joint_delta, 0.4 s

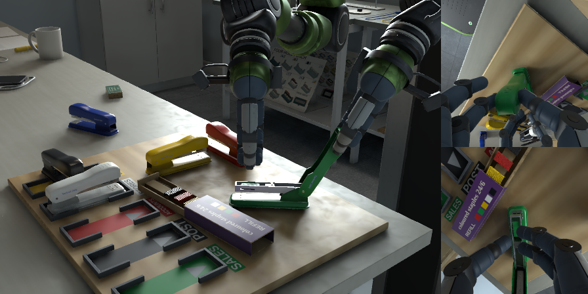R joints -24 -11 122 23 -64 153, 425 -11 839, 12 17 -98, -63 -75 -21, 6, tips 0 -12 146, 12 11 147, -12 11 146. L joints -37 -32 141 -31 -72 -107, 330 82 868, 24 -33 -92, 88 48 5, 26, tips 0 12 143, 12 -41 147, -12 -23 149. Torso joints 588. Camera 873 525 1160, -54 -74 -40, -80 59 -1

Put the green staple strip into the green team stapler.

R606553490590340366541t500479500i500521500m500520500 L470648451469323462485t500485492i500500500m500522493
